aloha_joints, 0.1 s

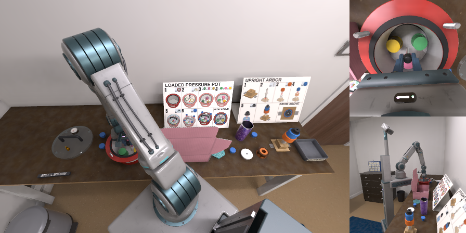R joints 2 36 -4 129 12 14 20, 452 -39 96, 1 1 -100, 61 79 1, 21. Torso joints 592. Base. Head -47 50. Camera -7 94 821, 43 -47 -77, -73 -68 1
[0.040, 0.621, -0.075, 2.255, 0.212, 0.250, 0.355, 0.19, 0.592, 0.000, 0.000, 0.000, -0.819, 0.873]

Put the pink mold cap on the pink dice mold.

[0.034, 0.619, -0.079, 2.249, 0.211, 0.259, 0.359, 0.00, 0.592, 0.000, 0.000, 0.000, -0.820, 0.873]
